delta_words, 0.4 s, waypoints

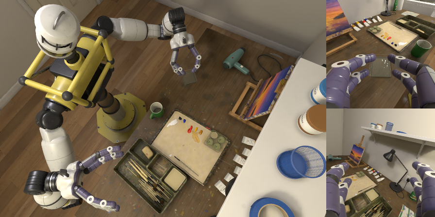R -301 871 28, 100 7 7, 9 -28 -96, 202, tips 29 -117 235, 29 116 235, -29 116 235, -29 -116 235. L 38 1121 680, 17 59 -79, -98 1 -21, 36, tips 29 34 231, 29 -27 230, -29 -52 234, -29 53 234. Camera 2075, -10 93 35, 99 11 0

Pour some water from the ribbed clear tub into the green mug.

R right 0 tipaway 0 L left 73 up 12 near 52 tipnear 1 cw 2 close 9t500495498i500506497m500532492r500468492
